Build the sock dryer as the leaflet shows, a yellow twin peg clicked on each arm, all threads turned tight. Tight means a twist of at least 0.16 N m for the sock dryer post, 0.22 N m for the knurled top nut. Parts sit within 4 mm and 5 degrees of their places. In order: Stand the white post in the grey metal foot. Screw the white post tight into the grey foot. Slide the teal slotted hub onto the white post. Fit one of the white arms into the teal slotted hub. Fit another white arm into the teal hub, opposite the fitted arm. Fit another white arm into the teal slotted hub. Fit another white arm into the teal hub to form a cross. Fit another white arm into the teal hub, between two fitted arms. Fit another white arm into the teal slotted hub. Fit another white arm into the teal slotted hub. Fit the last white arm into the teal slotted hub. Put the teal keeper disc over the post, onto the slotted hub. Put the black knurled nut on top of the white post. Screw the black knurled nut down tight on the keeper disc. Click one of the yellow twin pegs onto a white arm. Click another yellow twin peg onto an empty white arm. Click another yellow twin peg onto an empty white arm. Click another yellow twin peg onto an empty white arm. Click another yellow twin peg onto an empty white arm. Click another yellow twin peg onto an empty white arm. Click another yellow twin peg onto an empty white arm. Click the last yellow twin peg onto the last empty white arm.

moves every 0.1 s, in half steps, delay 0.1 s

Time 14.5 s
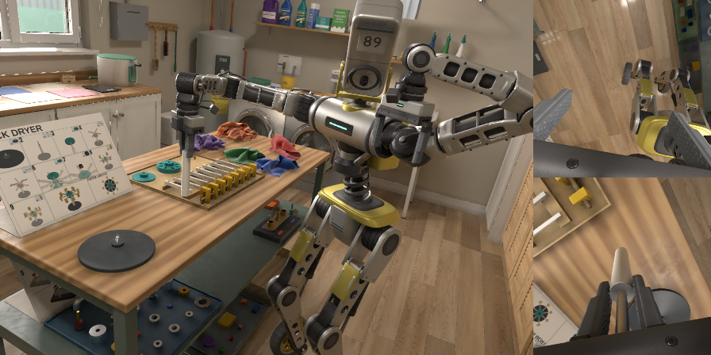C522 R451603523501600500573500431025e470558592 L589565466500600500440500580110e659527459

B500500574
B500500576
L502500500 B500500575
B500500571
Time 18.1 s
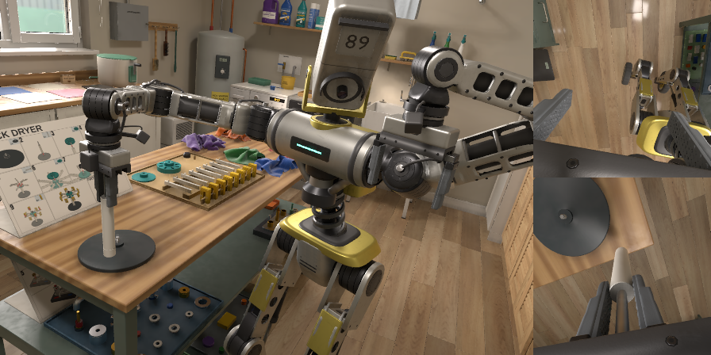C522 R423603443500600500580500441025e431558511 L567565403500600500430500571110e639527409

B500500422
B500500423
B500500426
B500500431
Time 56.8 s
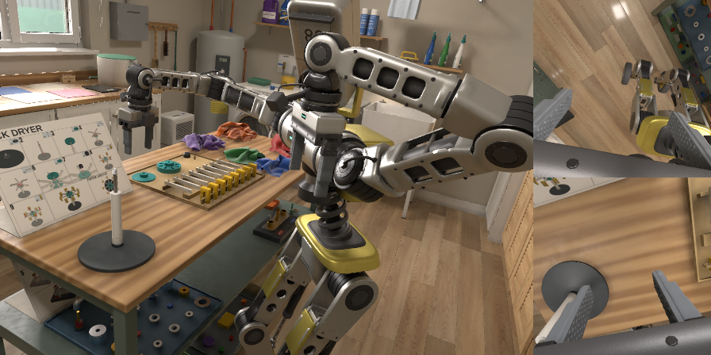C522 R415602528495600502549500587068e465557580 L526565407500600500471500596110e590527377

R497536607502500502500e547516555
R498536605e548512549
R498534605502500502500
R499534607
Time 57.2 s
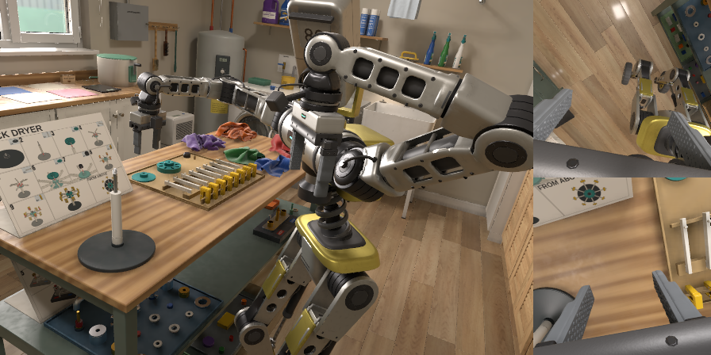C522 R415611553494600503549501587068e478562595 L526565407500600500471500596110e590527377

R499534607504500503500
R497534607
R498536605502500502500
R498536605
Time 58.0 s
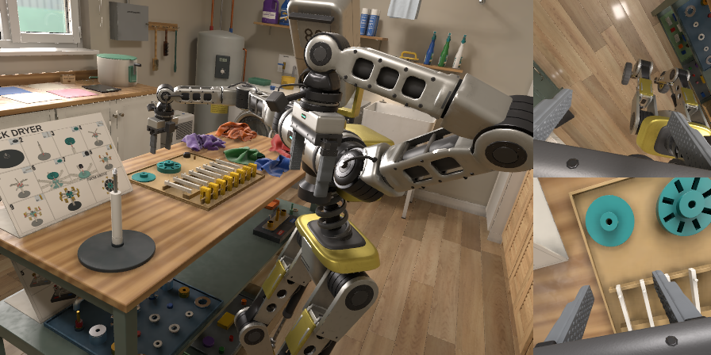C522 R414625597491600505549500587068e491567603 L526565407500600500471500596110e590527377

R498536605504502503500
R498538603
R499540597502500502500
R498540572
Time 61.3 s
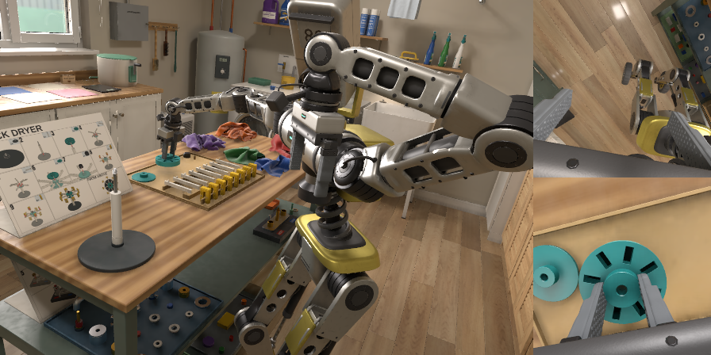C522 R414640622488599507547500588037e490569603 L526565407500600500471500596110e590527377

R506456400498494500500
R504456400498492500500
R504458400498492498500
R504458400500494498500
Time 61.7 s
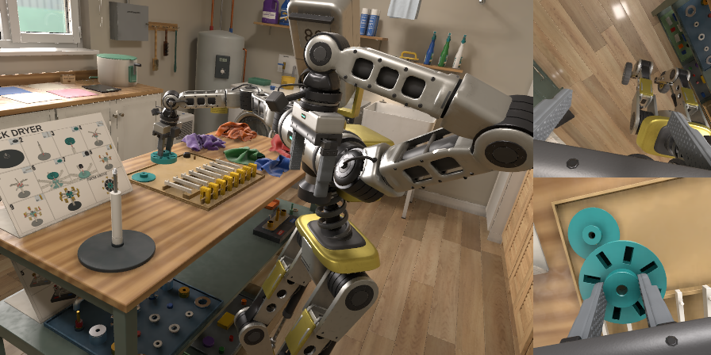C522 R415628598487599506542500591037e494568604 L526565407500600500471500596110e590527377

R506458400500494500500
R504456400498494500500
R504456400498494500500
R504458400500494498500e465484477
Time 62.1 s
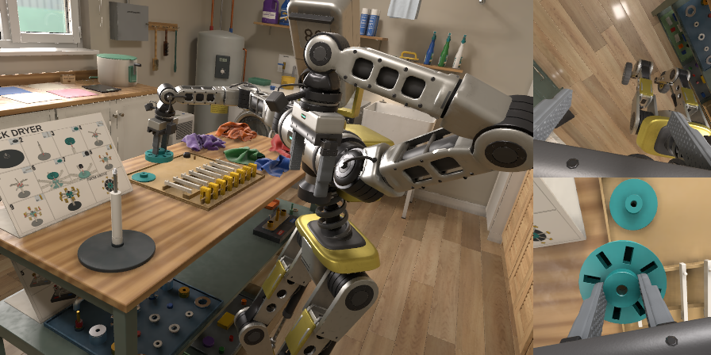C522 R416620579487599505538500592037e491567603 L526565407500600500471500596110e590527377

R506458400500492500500e461478474
R506456400500492500500
R506456400498494500500
R504456400498494500500
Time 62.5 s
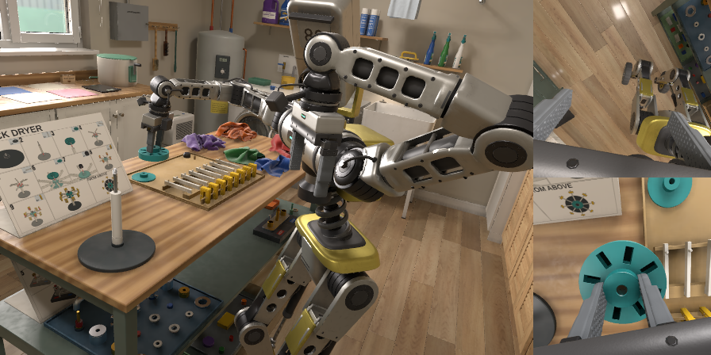C522 R418610555487599505533500594037e480562596 L526565407500600500471500596110e590527377

R504458402500494500500
R504458402500494500500
R504458400500494500500e453470443
R504456400500494500500e455464435
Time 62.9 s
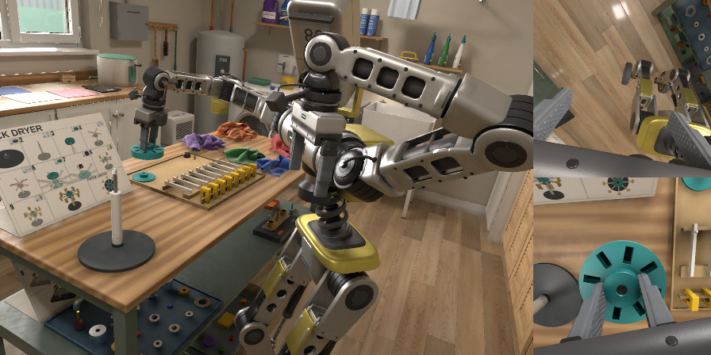C522 R418601533487599504529500596037e469557585 L526565407500600500471500596110e590527377

R506458400500494500500
R506460400498494500500
R504464400498492500500
R503468404500492500500
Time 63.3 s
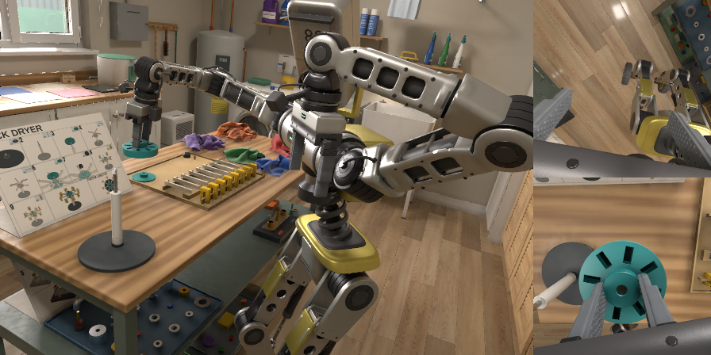C522 R419592511487599503524500597037e460551569 L526565407500600500471500596110e590527377

R505478422
R504488444500498500500
R502494472
R499498492
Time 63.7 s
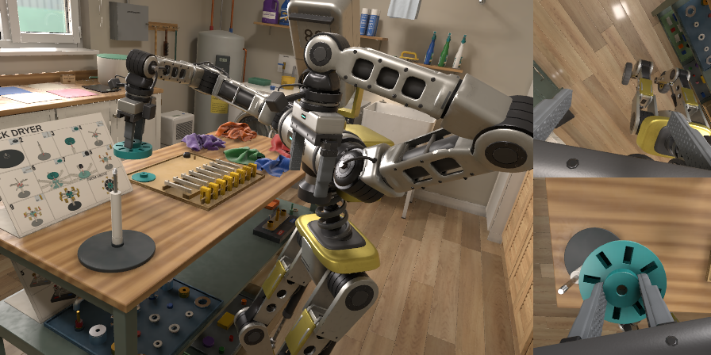C522 R420588497487599504521499598037e457548559 L526565407500600500471500596110e590527377

hold
R500500500
R501500496
R497500477
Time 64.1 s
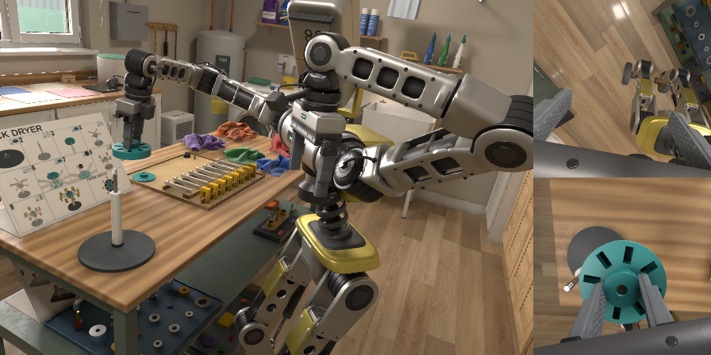C522 R420588496487599503521500598037e457548558 L526565407500600500471500596110e590527377

R492500456
R486500438500500502500
R486500429
R487506434
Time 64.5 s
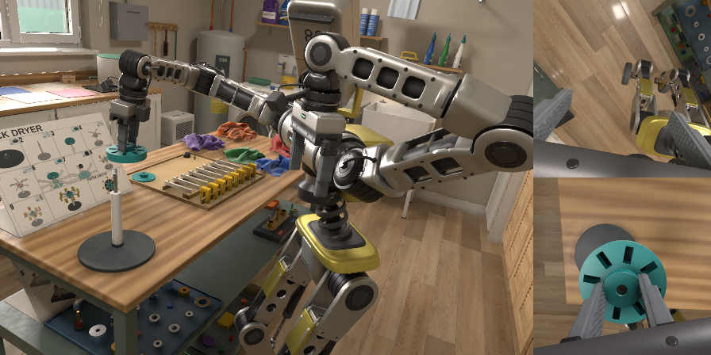C522 R418588485486599503521500598037e454547546 L526565407500600500471500596110e590527377

R490514444
R493518467
R498518488
R500518498
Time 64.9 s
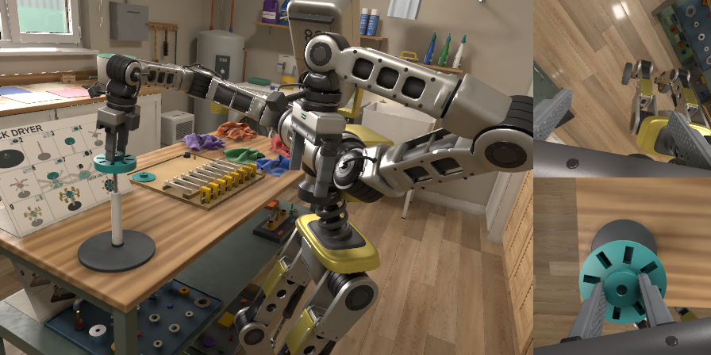C522 R416591475486599503521500598037e453549538 L526565407500600500471500596110e590527377

R500516500
R500508500
hold
hold
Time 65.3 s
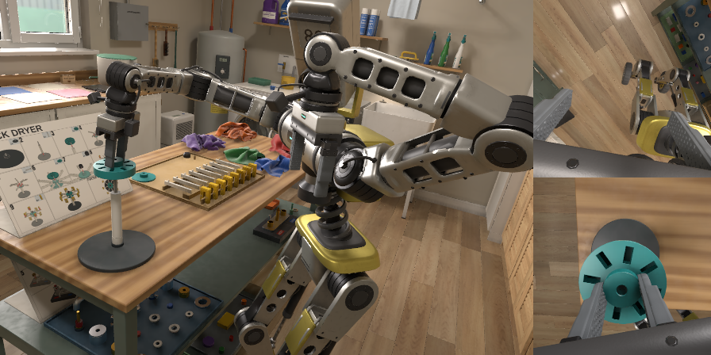C522 R416594475486599503521500598037e453550539 L526565407500600500471500596110e590527377

R500518500
R500538500
R500550500
R500550500
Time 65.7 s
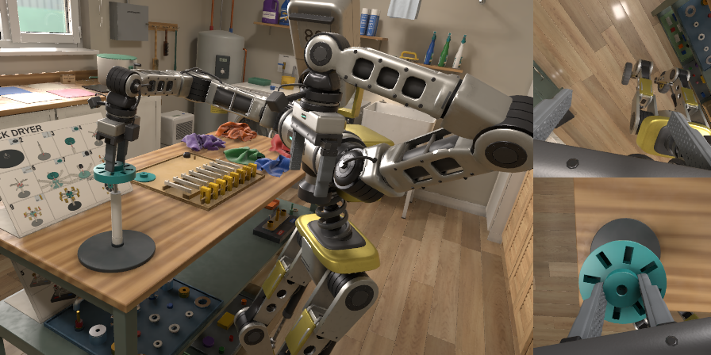C522 R416598475486599503521500598037e453552539 L526565407500600500471500596110e590527377

R500544500
R502534500500500500517
R502520502
hold
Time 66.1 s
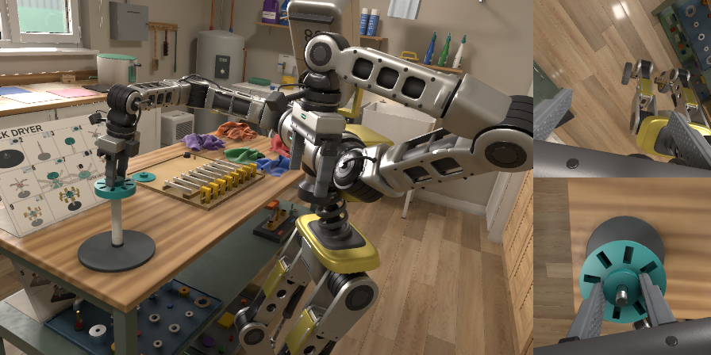C522 R416607475486599503521500598053e452556540 L526565407500600500471500596110e590527377

hold
hold
hold
R500476500
R500452502500500500470
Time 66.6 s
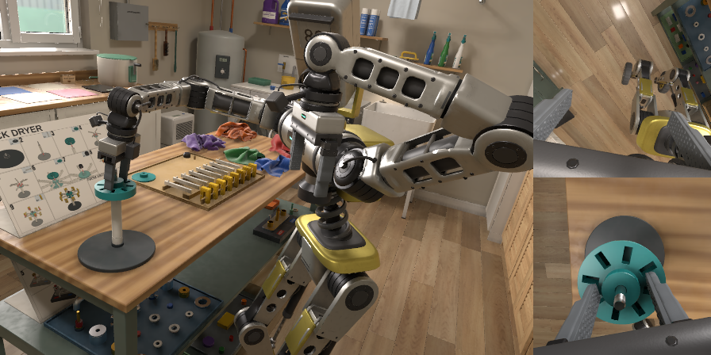C522 R416608476486599503521500598054e452557540 L526565407500600500471500596110e590527377

R504430513500502500500
R512426532500506498500e511460526
R519454563499508496500
R526492590499506496500
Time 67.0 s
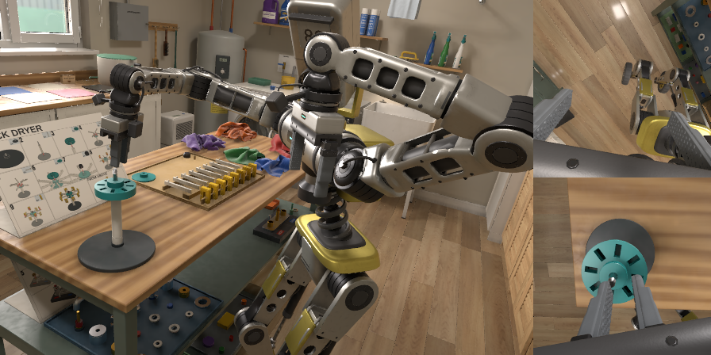C522 R418593483487599503525500597024e454549547 L526565407500600500471500596110e590527377

R529522599499506496500
R531534597499508496500
R531542595501508494500
R529546593501506494500
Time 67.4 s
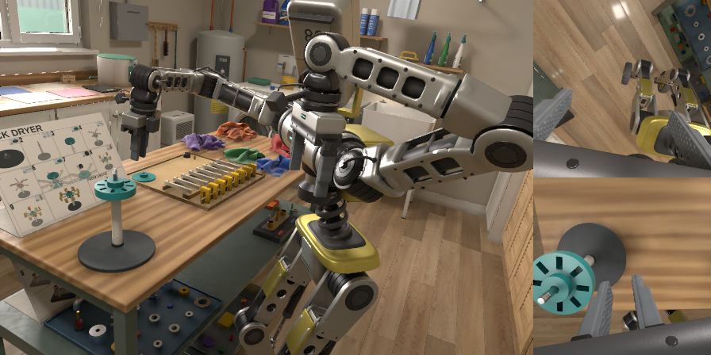C522 R425600504490599503530500596024e459554568 L526565407500600500471500596110e590527377

R528550591499506496500
R528550591499506496500
R528550591501508496500
R528552591501508496500
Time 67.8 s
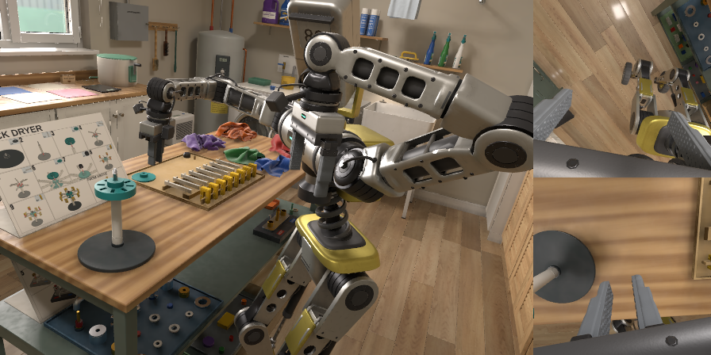C522 R431610523493600502534500594024e469560585 L526565407500600500471500596110e590527377

R528552591499506496500
R528550589499506496500
R528550589499508496500
R528550589499508496500
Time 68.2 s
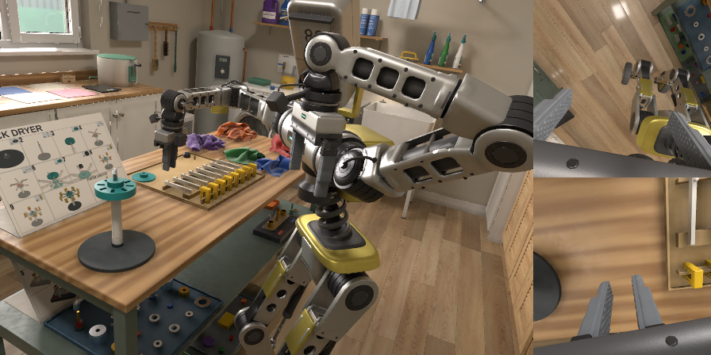C522 R436620540496600501538500592024e480565596 L526565407500600500471500596110e590527377

R526552590499506496500
R526552588501506496500
R526554586500508498500
R525554580498506498500
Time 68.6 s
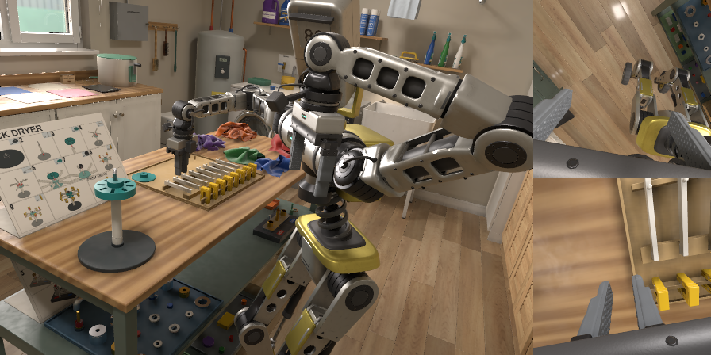C522 R443633562499600501544500590024e499568607 L526565407500600500471500596110e590527377

R518548559498504498500
R511538534500504498500
R504522515
hold
